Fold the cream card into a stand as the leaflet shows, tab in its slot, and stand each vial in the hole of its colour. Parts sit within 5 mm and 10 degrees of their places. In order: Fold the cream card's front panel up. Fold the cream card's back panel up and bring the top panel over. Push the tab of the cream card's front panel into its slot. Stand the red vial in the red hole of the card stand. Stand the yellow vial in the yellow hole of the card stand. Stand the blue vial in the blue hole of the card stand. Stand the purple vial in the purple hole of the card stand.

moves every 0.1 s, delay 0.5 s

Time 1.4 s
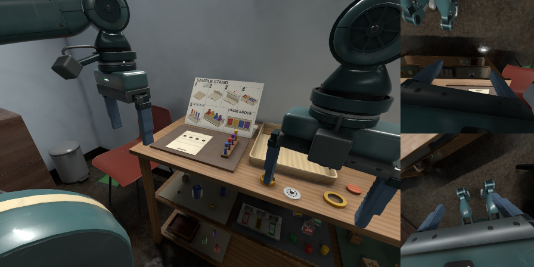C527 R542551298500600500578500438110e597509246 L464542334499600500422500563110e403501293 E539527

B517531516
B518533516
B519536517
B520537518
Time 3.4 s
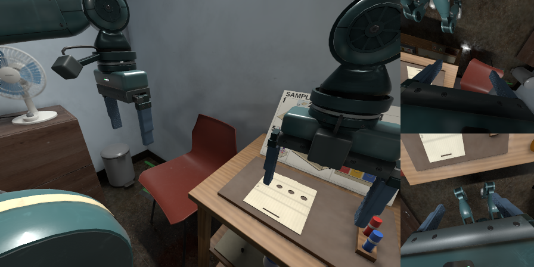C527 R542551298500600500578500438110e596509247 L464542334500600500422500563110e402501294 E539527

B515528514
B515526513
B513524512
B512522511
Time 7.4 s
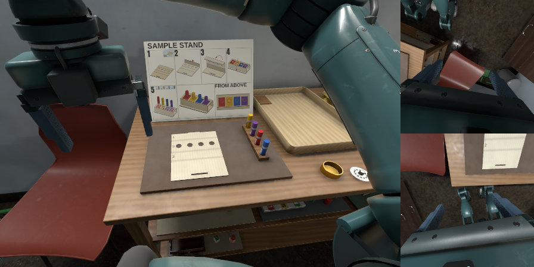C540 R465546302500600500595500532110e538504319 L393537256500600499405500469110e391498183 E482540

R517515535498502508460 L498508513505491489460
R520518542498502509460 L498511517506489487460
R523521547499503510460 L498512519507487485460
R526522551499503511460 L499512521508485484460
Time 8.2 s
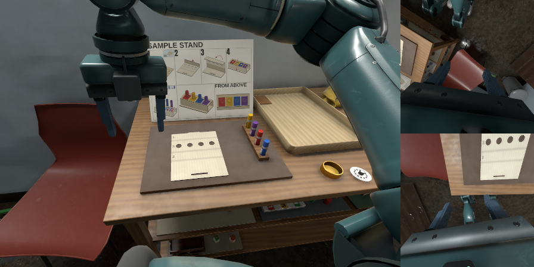C540 R472552317488599498595512529071e553512325 L392541261515599508411517457071e381512186 E482540

R524523550498504513500 L504510523500491485500
R523528549498504513500 L504509521500493488500
R518534543499503511500 L504506516500495491500
R512537535499502508500 L505505514500496492500
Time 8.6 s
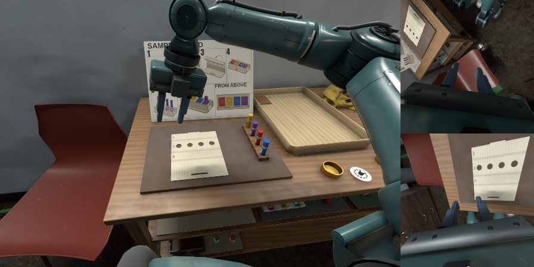C540 R482561337473596496593527524040e572524327 L392546270533592522428540444040e377522188 E482540

R506539526499502506500e499518501 L506506515499496491500
R502534518500502504500e496516501 L508507521499494489500
R500526510500501502500e497513500 L513508528499492486500e497540527
R500516505500500502500 L519508532497492484500
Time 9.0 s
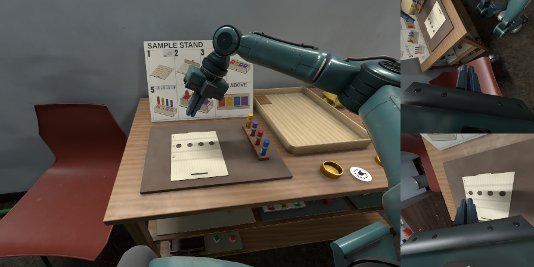C540 R493571359455589495587545518004e583537325 L393551281550581531450556434004e373529193 E482540

L523509535494494484500
R499501500 L523507533493496487500
L521506526493497490500
R500500500 L518504521495498492500
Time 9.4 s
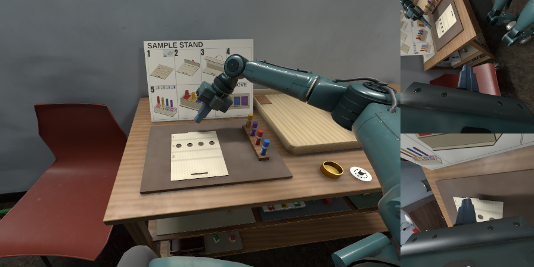C540 R497587374445583495582555514000e583546325 L396554288559573534463562431000e370545202 E482540

L516503518496498493500
L520503519495498492500
L527504525493497490500
L534504529492497490500
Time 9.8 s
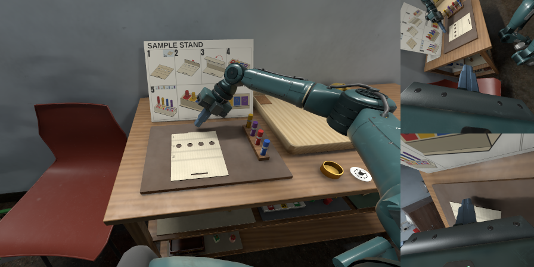C540 R497593376443582495581557514000e582548325 L406558304571560536486562423000e371560217 E482540

L540505531490498491500
L540504529489499493500
L534503522491499496500
L527502516493499498500
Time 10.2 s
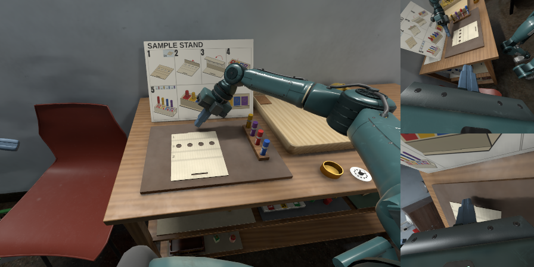C540 R497593376443582495581557514000e582548325 L413559311576555534495557418000e373565228 E482540

L520502511495499498500
L521502511495500498500
L527502513493500498500
L537502517491499498500
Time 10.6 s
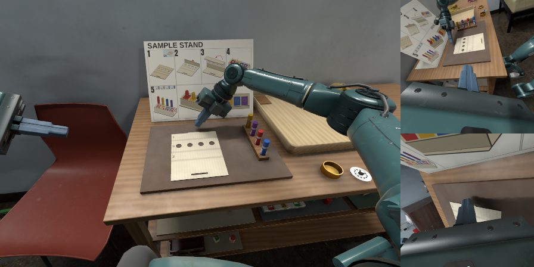C540 R497593376443582495581557514000e582548325 L431561325583548528505543410000e379569243 E482540

L547504520489498498500
L554506519488498500500
L557508518487498504500
L558511516487497506500
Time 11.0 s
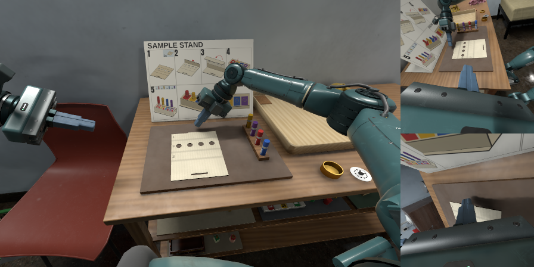C540 R497593376443582495581557514000e582548325 L441562332584548524507535406000e383570252 E482540

L558516515487497507500
L554525513489497506500
L548534512494498503500
L538538511
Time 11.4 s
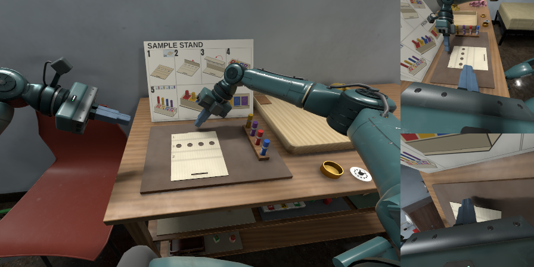C540 R497593376443582495581557514000e582548325 L458564338585549519509521403000e392570266 E482540

L529539509e520513504
L520533506
L514525504
L509516502
